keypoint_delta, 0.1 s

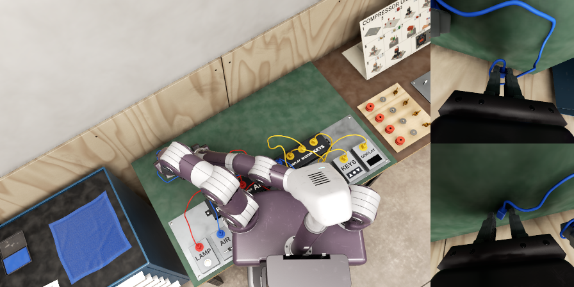R -269 1533 621, -33 82 47, -87 -8 -48, 31. L -402 1488 582, -35 79 51, -77 6 -63, 15. Base. Camera 1554, -11 91 39, 99 12 0

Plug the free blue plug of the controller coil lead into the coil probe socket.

R500508499 L500500500511499509489501491 B500500500
